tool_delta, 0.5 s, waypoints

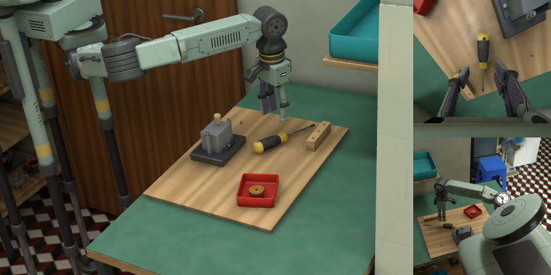R 78 892 1561, 0 100 0, -54 0 84, 52. Base. Camera 1008, -6 52 85, 99 11 0

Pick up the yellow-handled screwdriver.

R522502538500500499500 B500500500
